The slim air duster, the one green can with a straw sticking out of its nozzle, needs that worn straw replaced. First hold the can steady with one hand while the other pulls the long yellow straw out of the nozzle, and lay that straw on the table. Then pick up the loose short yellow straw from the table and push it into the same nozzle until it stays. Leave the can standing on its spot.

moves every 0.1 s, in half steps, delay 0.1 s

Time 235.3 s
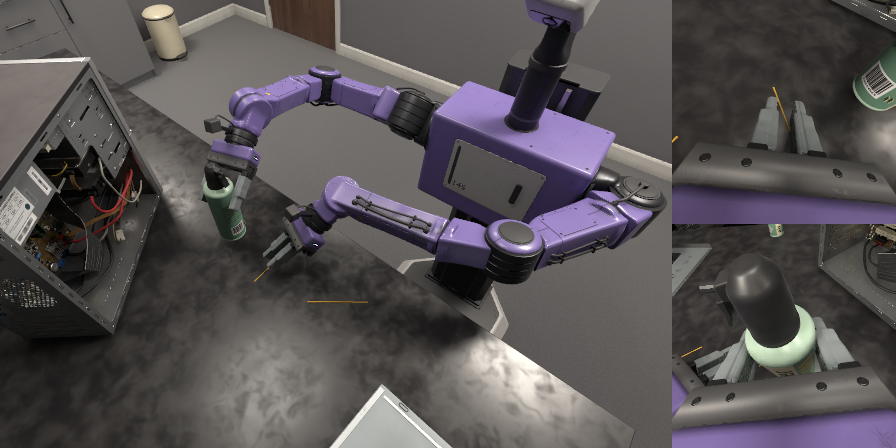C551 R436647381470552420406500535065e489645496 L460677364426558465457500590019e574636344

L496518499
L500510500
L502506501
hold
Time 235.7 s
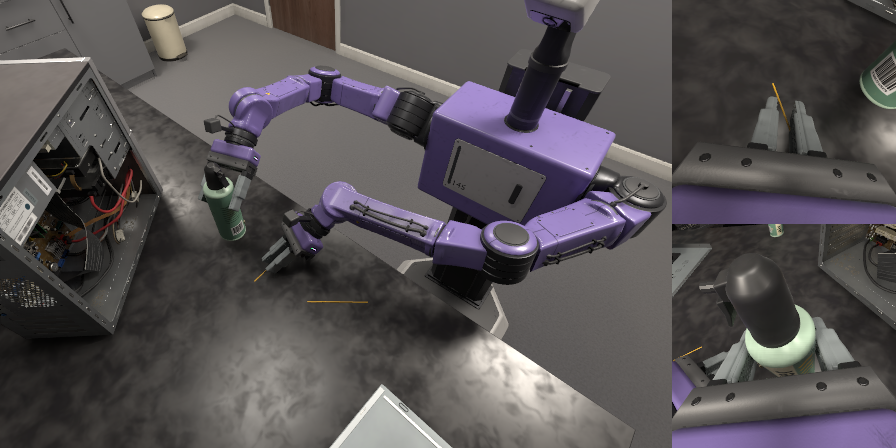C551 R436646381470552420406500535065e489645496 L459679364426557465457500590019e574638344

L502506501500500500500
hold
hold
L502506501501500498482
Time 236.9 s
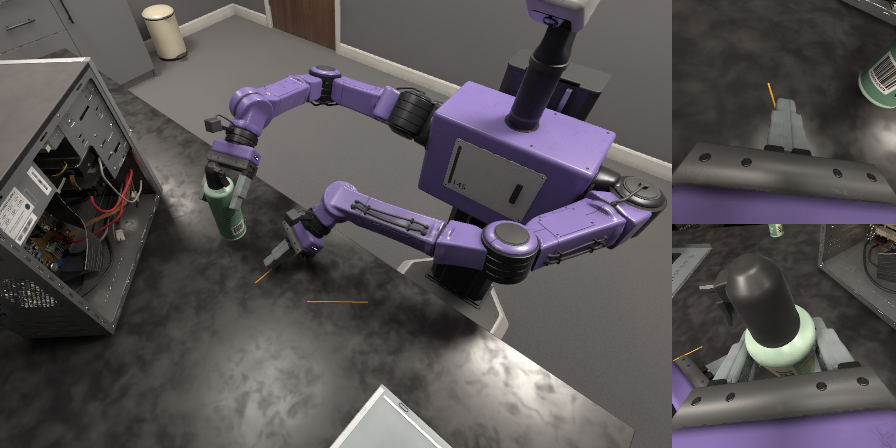C551 R436646381470552420406500535065e489645496 L460679364425557465457500590000e574638344

hold
hold
hold
L500500500
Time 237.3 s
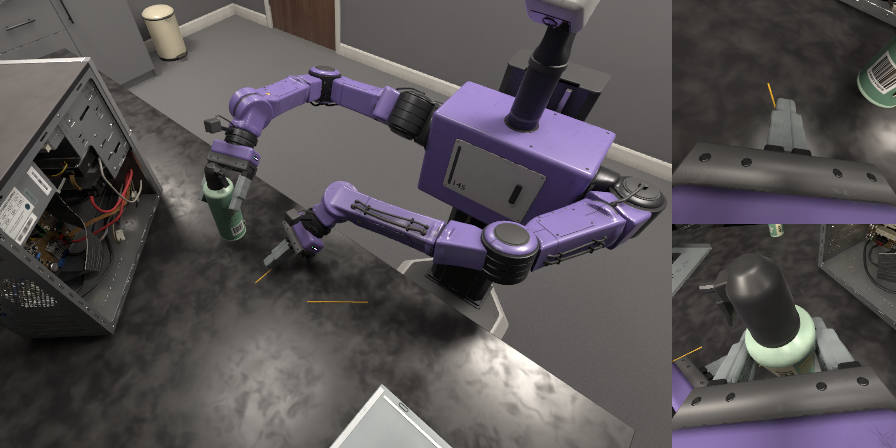C551 R436646381470552420406500535065e489645495 L460679364425556465457500590000e574638344

hold
hold
hold
hold
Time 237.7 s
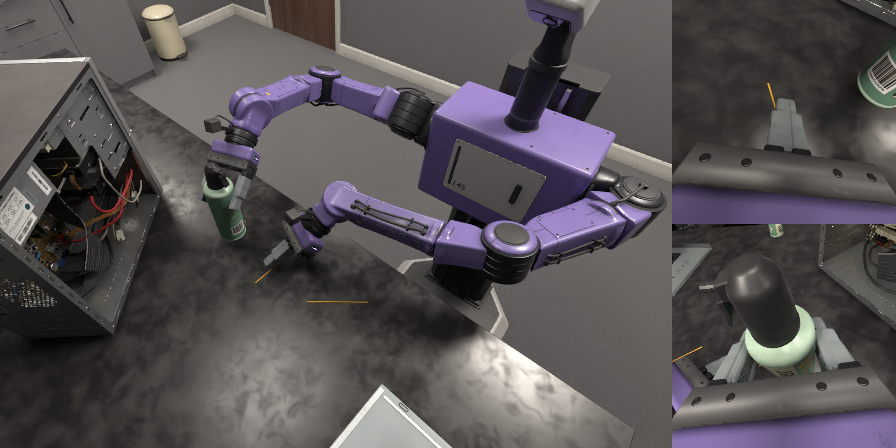C551 R436646381470552420406500535065e489645496 L460679364426557465457500590000e574638344

hold
hold
hold
L500500500500500500518
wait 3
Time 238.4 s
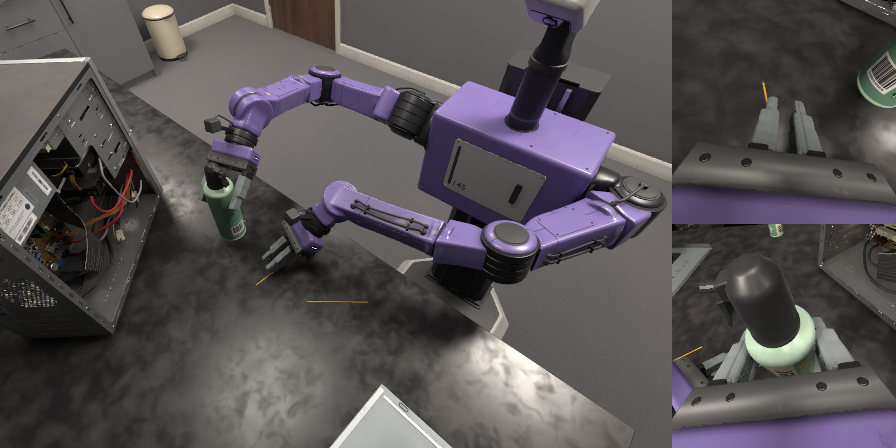C551 R436646381470552420406500535065e489645496 L460679364426557465457500590018e574638344

hold
L504496499
L511492500501500498500
L514482503
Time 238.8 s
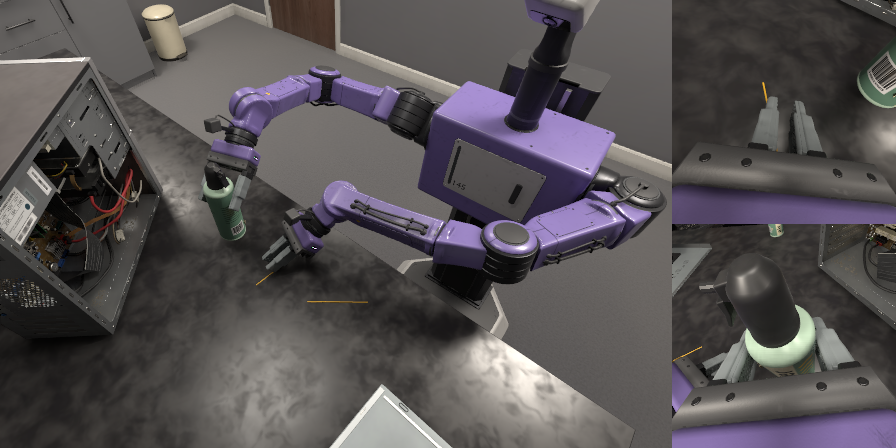C551 R436647381470552420406500535065e489645496 L460678364426557465457500590018e574637344

L515472505
L513476507
hold
hold
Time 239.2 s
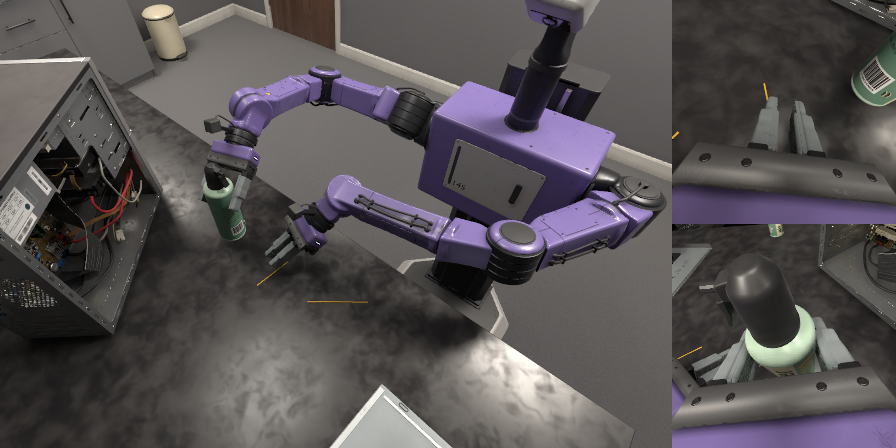C551 R436646381470552420406500535065e489645496 L462674365426557465457500590018e575634342

hold
hold
hold
hold
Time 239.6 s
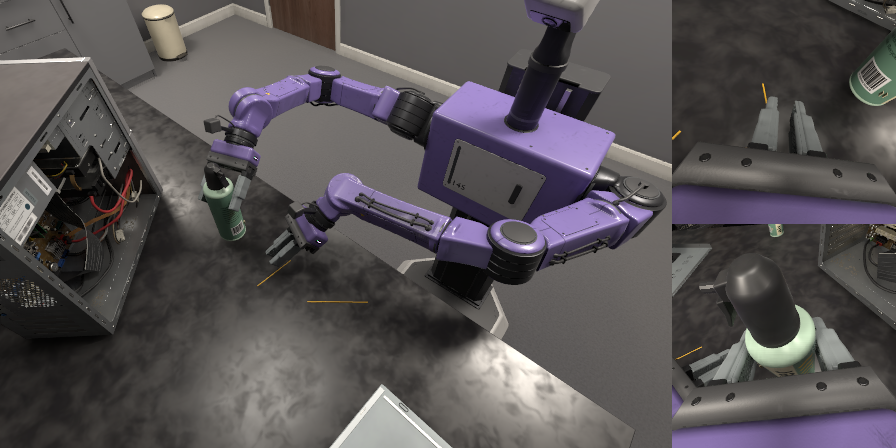C551 R436647381470552420406500535065e489645496 L462674365426557465457500590018e575634342

hold
hold
hold
hold
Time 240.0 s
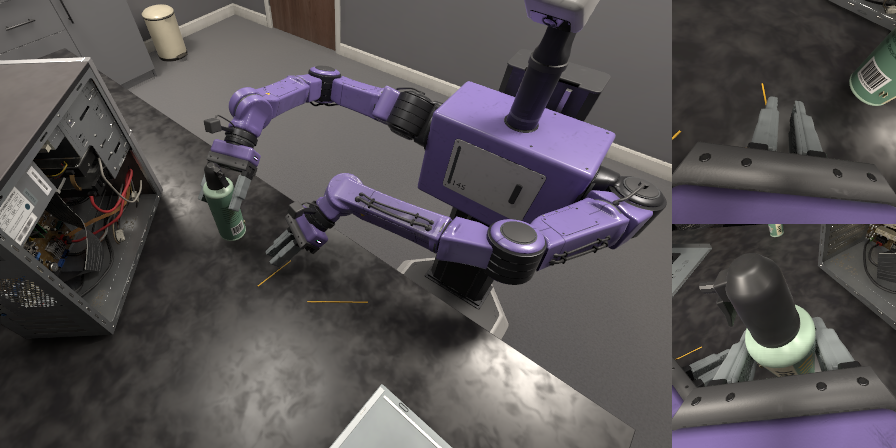C551 R436647381470552420406500535065e489645496 L462674365426557465457500590018e575634342

hold
hold
hold
hold
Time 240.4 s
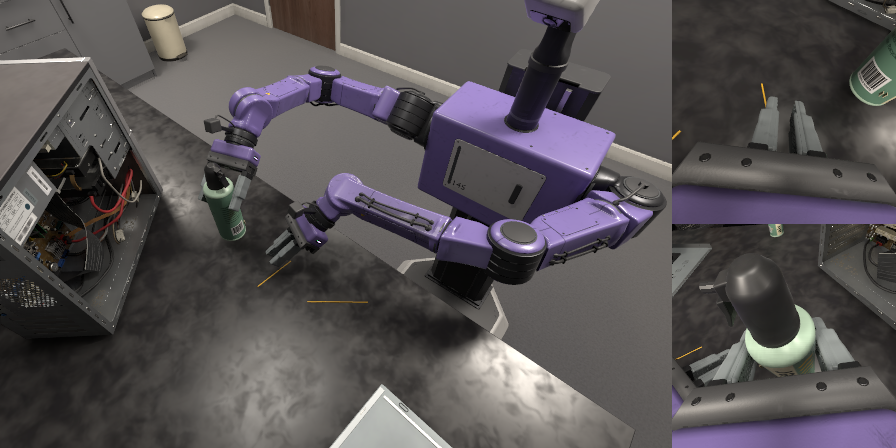C551 R436647381470552420406500535065e489645496 L462674365426557465457500590018e575634342

hold
hold
hold
hold
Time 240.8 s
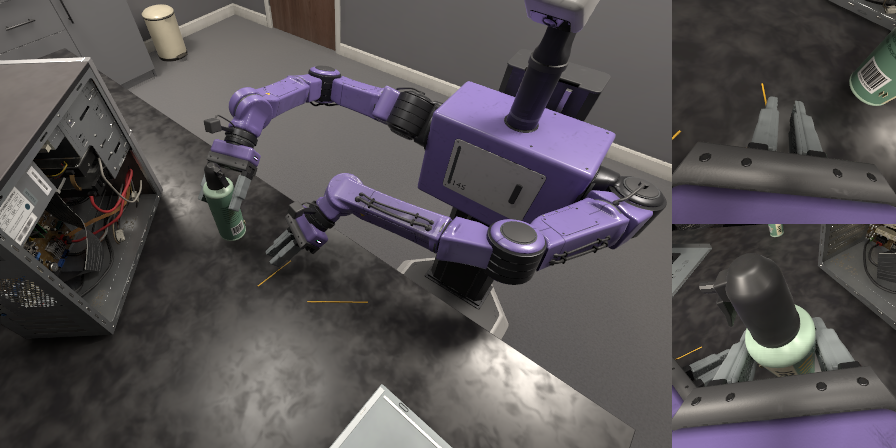C551 R436647381470552420406500535065e489645496 L462674365426557465457500590018e575634342

hold
L501504492500496500500
L501510485500494500500
L499516478500492500500
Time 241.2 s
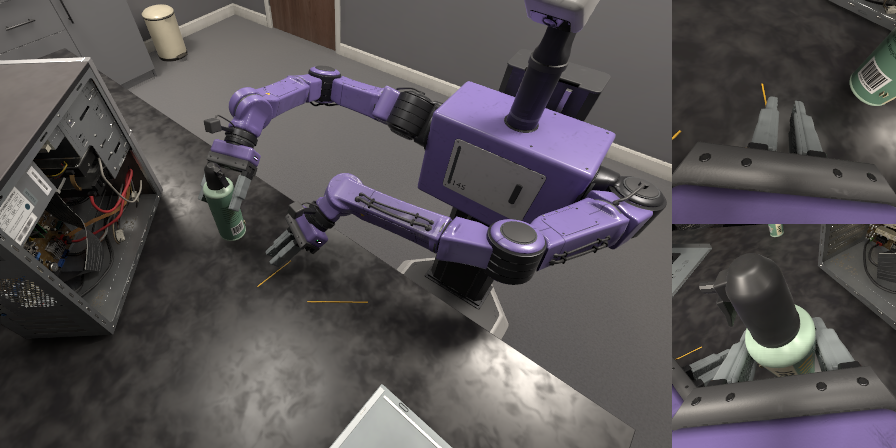C551 R436647381470552420406500535065e489645496 L462675364427557464456500590018e575635343

L500520477500490500500
L500518481
L501516490
L501510496500498500500
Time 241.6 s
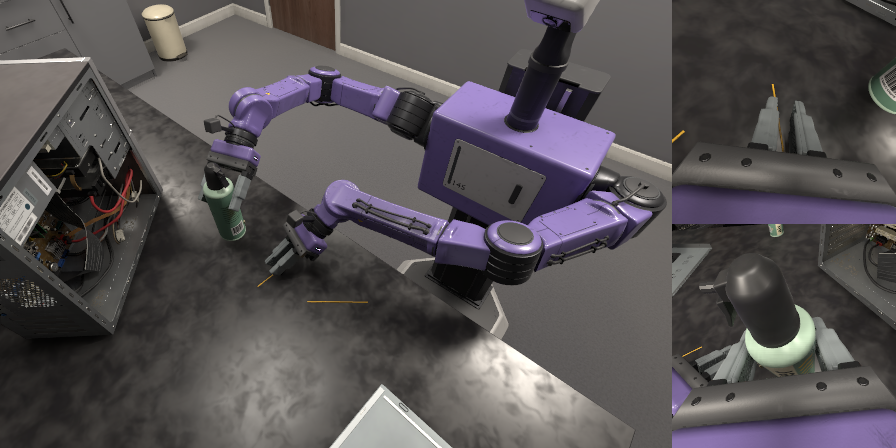C551 R436647381470552420406500535065e489645496 L462678361428557460452500587018e575636343

L503506499
L500506500
hold
hold
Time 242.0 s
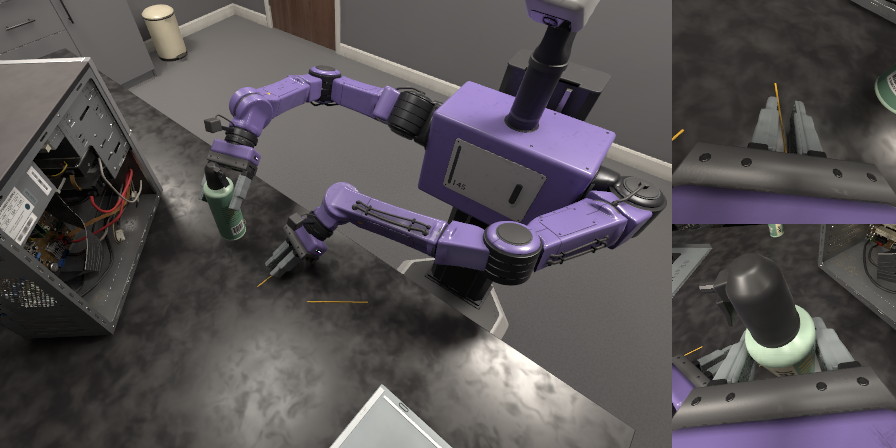C551 R436646381470552420406500535065e489645496 L462679361428557460451500587018e575637343

hold
hold
L500506500501500498482
hold
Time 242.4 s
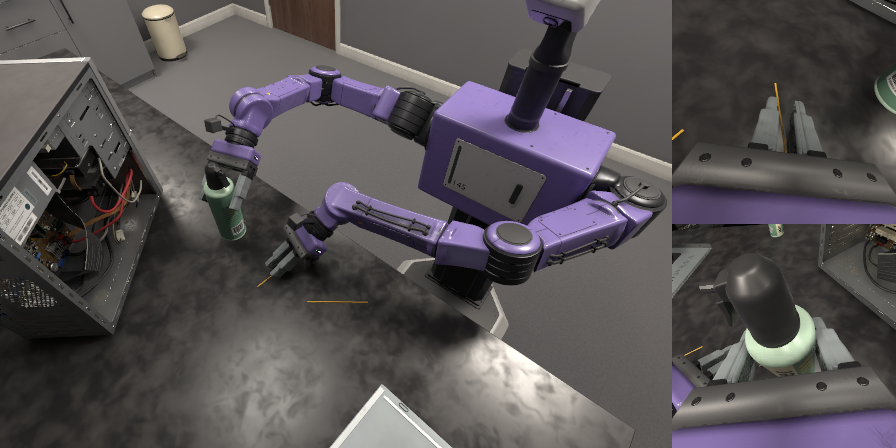C551 R436646381470552420406500535065e489645496 L462679361428557460451500587017e575637343

L501506496501500498500
hold
hold
hold
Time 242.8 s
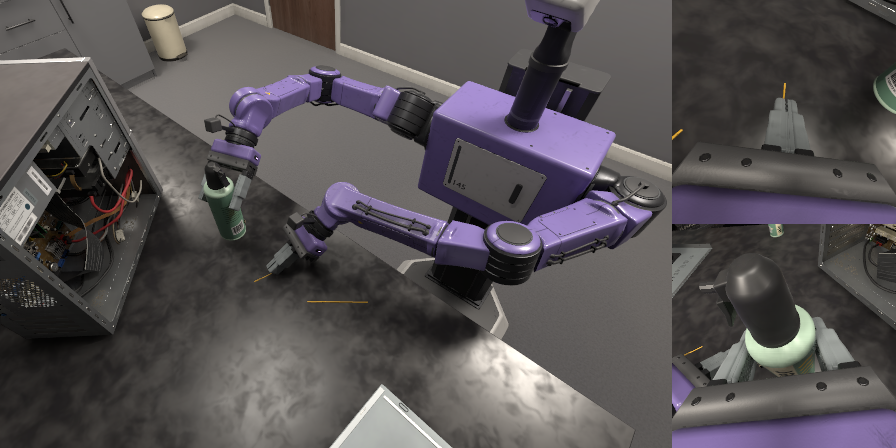C551 R436646381470552420406500535065e489645496 L462679361428557460451500587001e575637343

L501496498
L503484497
L514462496500504500500
R504498499 L529444497500510500500
R517496495499498502500 L553432495500518500500
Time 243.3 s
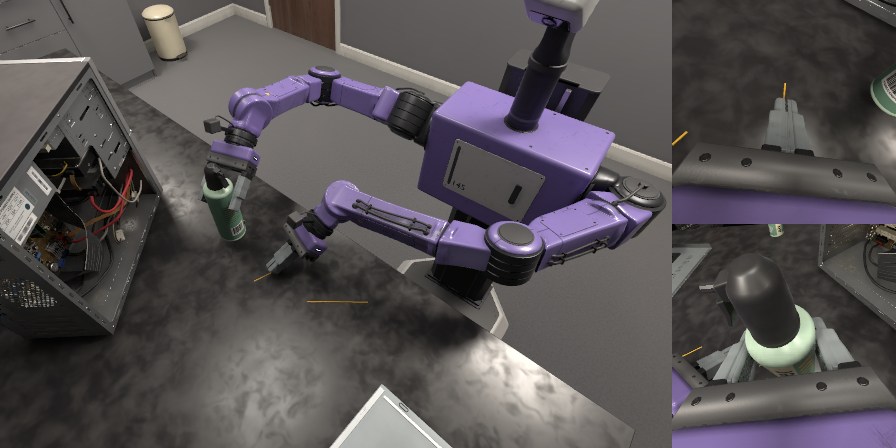C551 R436647381470552420406500535065e489645495 L463675360428557461452500588001e577633340

R533498486499494502500 L575428493500524500500
R558500474500490500500 L591428490500530500500
R581502463500486500500 L600430489501534498500
R598504456500482500500 L603430490501536498500
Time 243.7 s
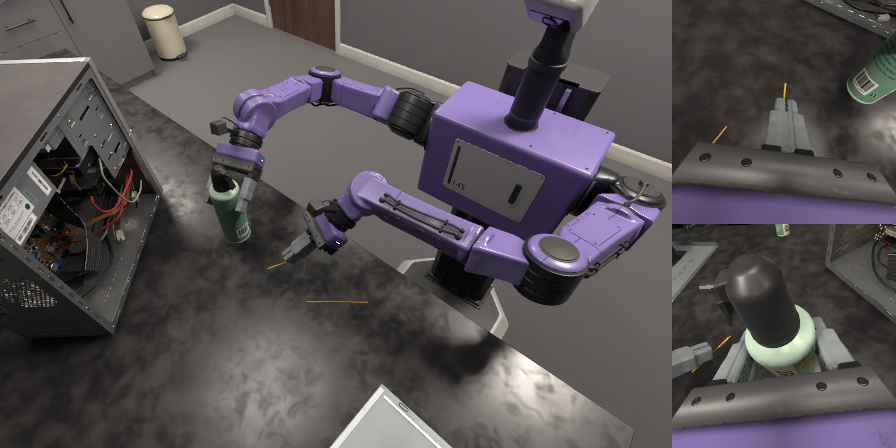C551 R443647378473552419405500531065e489646495 L477662359422557473467500594001e590626323

R605504455500480500500 L605430491500536500500
R607506455500478500500 L603428492500534500500
R607506455500478500500 L603430492501534498500
R606504453500478500500 L603430492501536498500
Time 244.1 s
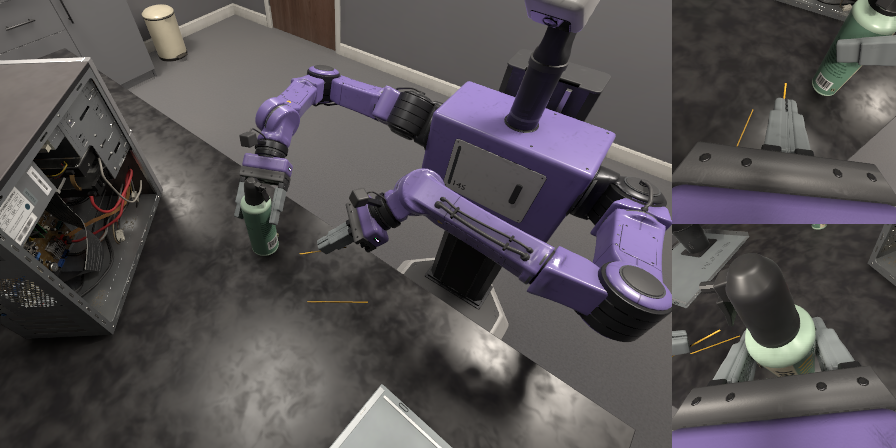C551 R462648369484552416402500519065e488643494 L496649357418557491489500599001e609622309

R603504454500480500500 L598430492500536500500
R593508459500482500500 L576428495500534500500
R577512468500484500500 L548430502501534498500
R549518481 L509440510501528498500
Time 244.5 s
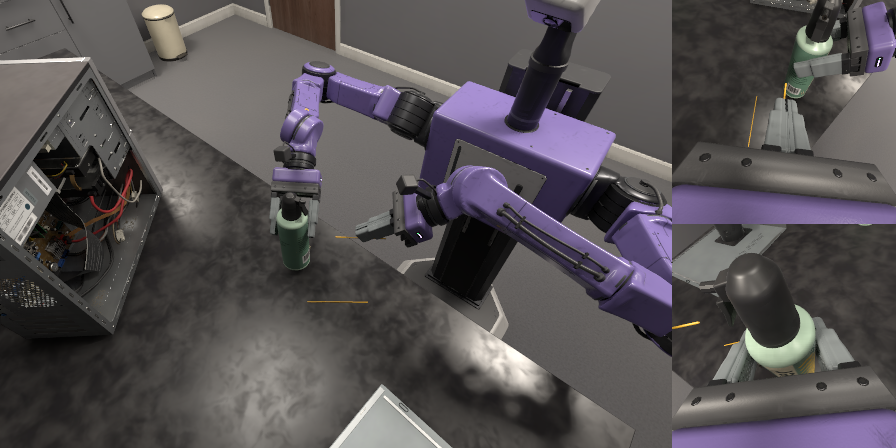C551 R481650361494552415400500507065e484638489 L513636356418557509511500599001e625622304

R524522492 L481456512500522500500
R507520498498498499500 L466476513
R502514501 L465492509500506500500
L472498507
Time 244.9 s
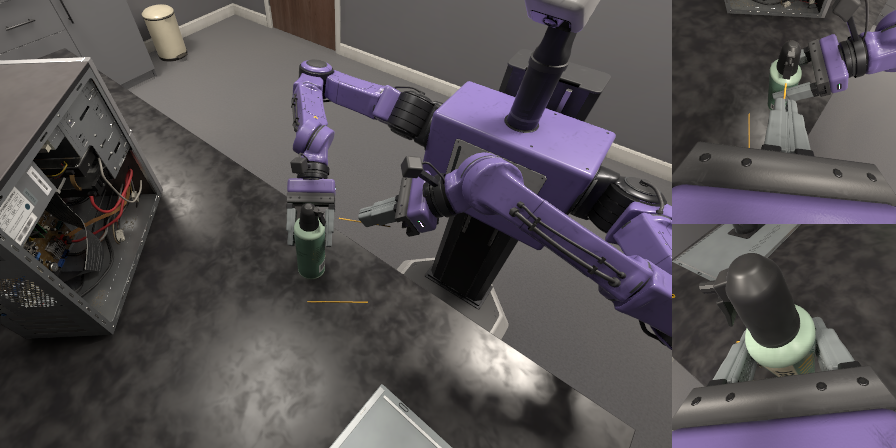C551 R485653359497551414400500503065e484638489 L509629358420558519523500597001e621621305

L482500504
hold
hold
L500500500
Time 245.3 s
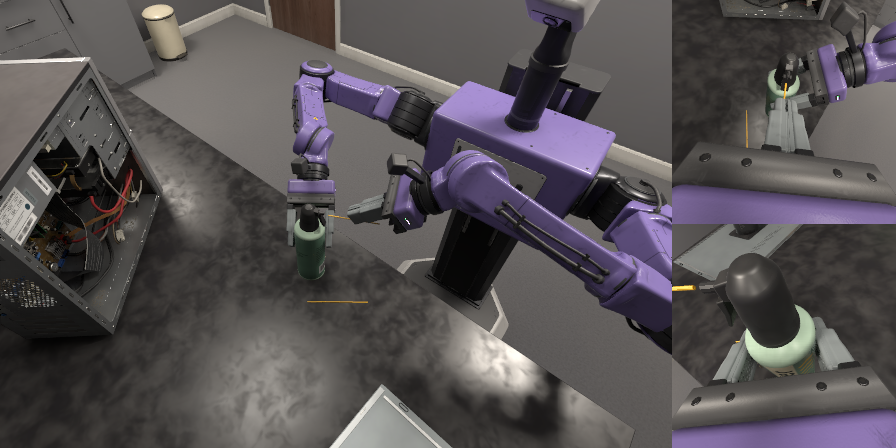C551 R485653359497551414400500503065e484638489 L506629359421558519524500597001e619621306

L500500500
hold
R500504500 L498500499500502500500
L494498500500514500500
L489496500500524500500
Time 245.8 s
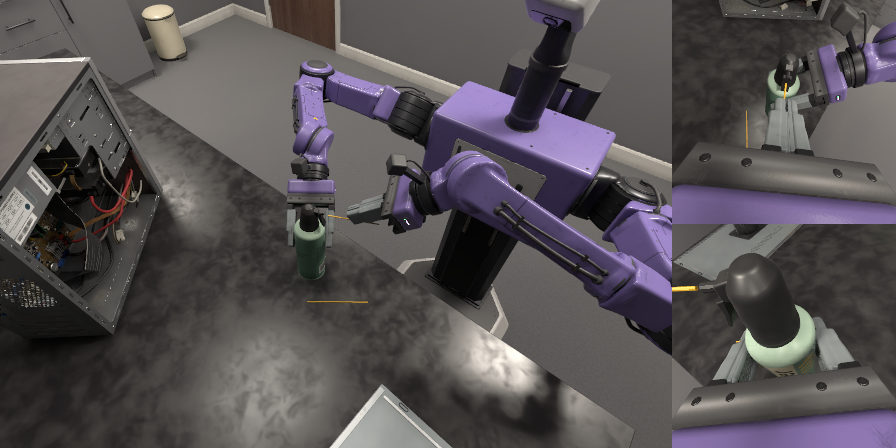C551 R485653359497551414400500503065e484639489 L506629359421558521526500596001e618621306

L488496498502522501500
L490498499
L494500500
hold
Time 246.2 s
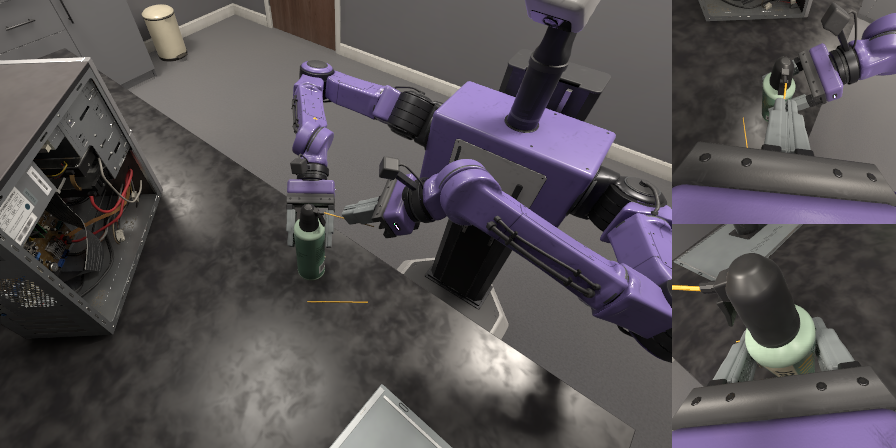C551 R485653359497551414400500503065e484639489 L504628359423557529536500593001e617624306

R503504499502500501500 L498500499
L497500497
L497498497
L497498497
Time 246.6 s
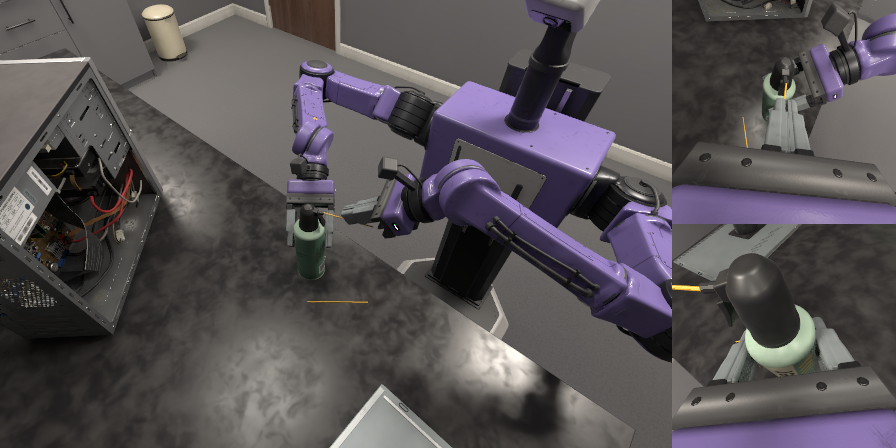C551 R485653359497551414400500504065e484638489 L504628358424557529536500593001e617624306

L499498497
L499498497
L499500497
L499502497
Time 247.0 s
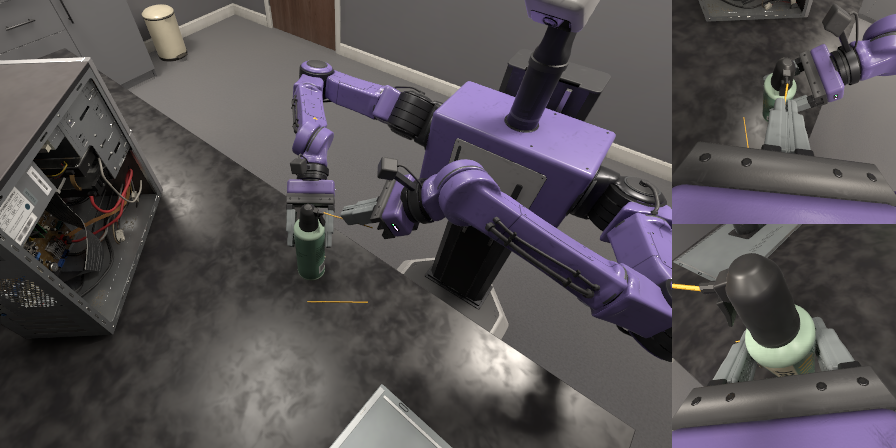C551 R485653359497551414400500504065e484638489 L504628358424557529536500593001e617624306

L498504499
L498504499500498500500
L499502504500494500500
L498498506500490500500
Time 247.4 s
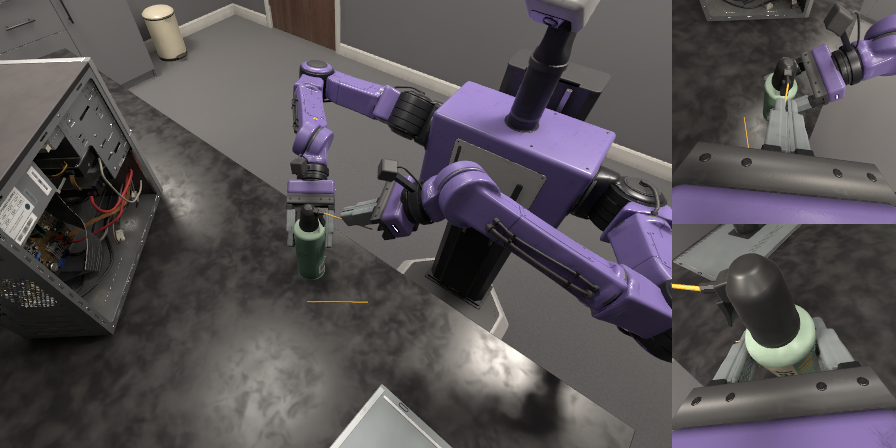C551 R485653359497551414400500503065e484638489 L504629358423557528534500594001e617623306

L498498506499490502500
hold
R503502499
hold
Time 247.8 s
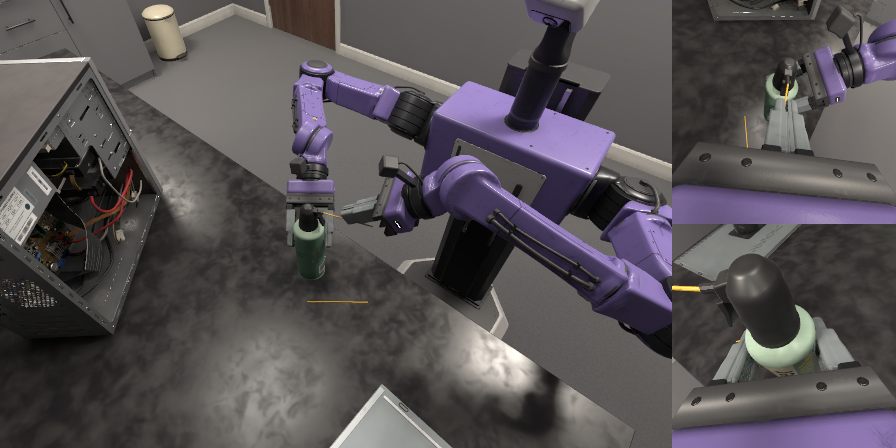C551 R485654359497551414400501503065e484638489 L504628358422557525530500595001e617622306

hold
L505498504500496500500
L511498506500492500500
L515500505500490500500
L515500501500490500500
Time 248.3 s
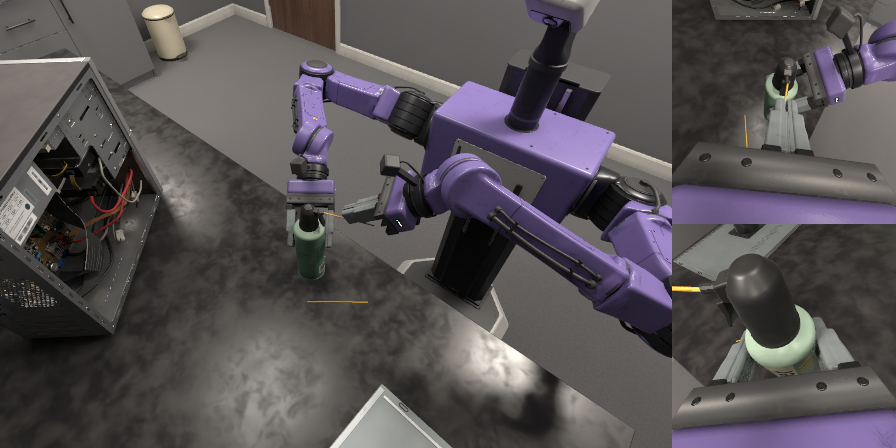C551 R485653359497551414400500503065e484638489 L505628359421557522527500596001e618621306

hold
hold
hold
L495500496500512500500
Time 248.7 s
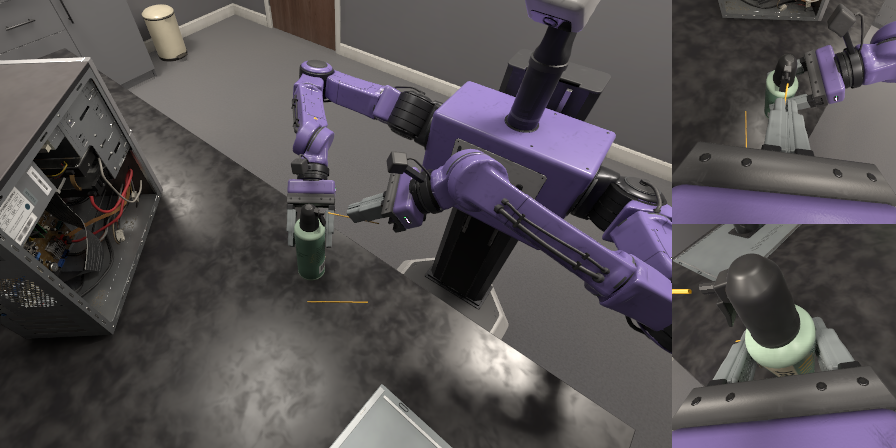C551 R485653359497551414400500503065e484638489 L506628359420557520524500597001e618620306

L490500492500524500500
L488500492500522500500
L489500496
hold
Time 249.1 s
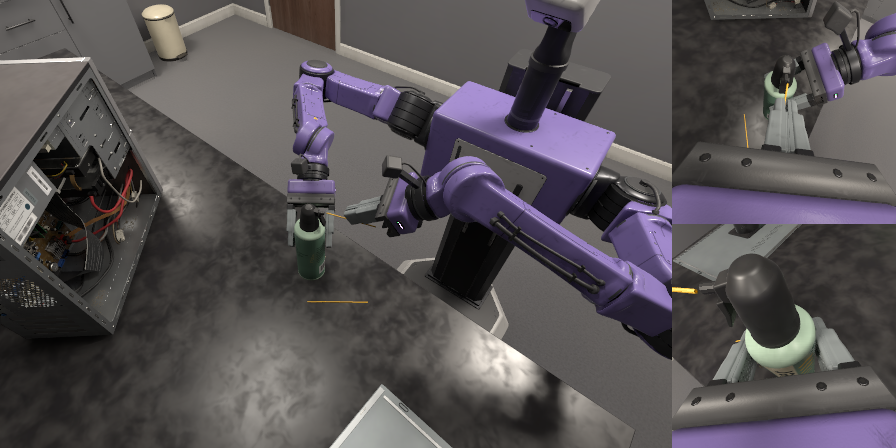C551 R485653359497552414400500503065e484638489 L504628358423558528535500594001e617623306

L496500501
hold
L497500497
L499498496
